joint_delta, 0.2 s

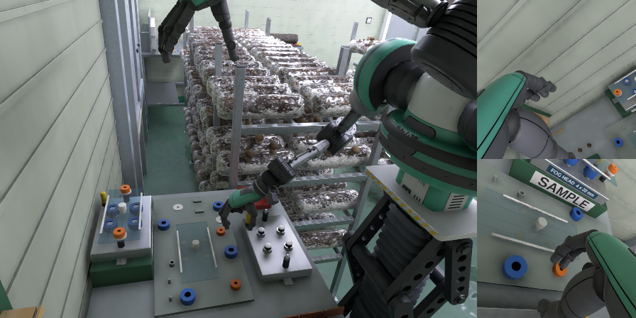R joints 0 33 -32 115 -4 -77 62, 401 -188 83, 0 1 -100, 94 -34 -1, 52, tips 15 13 124, 23 80 125, 6 81 125, -10 40 66, -22 39 59. L joints 120 5 -85 62 -98 91 -124, 533 -50 605, 0 0 -100, -100 0 0, 96, tips 15 12 123, 21 -106 124, 4 -106 125, -13 -107 122, -28 -104 102. Torso joints 449. Base. Camera 603 526 720, -22 -85 -48, -97 22 6

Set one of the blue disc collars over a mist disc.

R527507471464523559461492t501507500i500496500m500497500r500500500l500500500 B500500500
